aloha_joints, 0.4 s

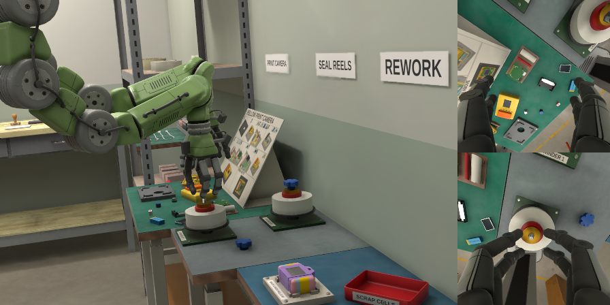R joints -11 -5 40 70 130 134 -131, 493 -119 125, 0 1 -100, 3 -100 -1, 32, tips 19 -24 146, 18 24 146, -18 24 146, -18 -24 146. L joints -15 37 2 68 130 135 160, 602 59 166, 0 -1 -100, -96 -27 0, 126, tips 18 74 147, 18 -74 147, -18 -74 147, -18 74 147. Torso joints 844. Base. Camera -178 -1411 485, 50 85 -18, 85 -51 -8
[-0.257, 0.638, 0.039, 1.185, 2.266, 2.364, 2.787, 1.00, 0.018, 0.074, 0.147, 0.018, -0.074, 0.147, -0.018, -0.074, 0.147, -0.018, 0.074, 0.147, -0.186, -0.080, 0.707, 1.226, 2.276, 2.345, -2.280, 0.26, 0.019, -0.024, 0.146, 0.018, 0.024, 0.146, -0.018, 0.024, 0.146, -0.018, -0.024, 0.146, 0.844, 0.000, 0.000, 0.000]

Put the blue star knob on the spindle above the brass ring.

[-0.257, 0.639, 0.039, 1.184, 2.266, 2.363, 2.788, 1.00, 0.018, 0.074, 0.147, 0.018, -0.074, 0.147, -0.018, -0.074, 0.147, -0.018, 0.074, 0.147, -0.028, -0.080, 0.699, 1.202, 2.308, 2.297, -2.406, 0.28, 0.019, -0.026, 0.147, 0.018, 0.026, 0.147, -0.018, 0.026, 0.147, -0.018, -0.026, 0.147, 0.843, 0.000, 0.000, 0.000]
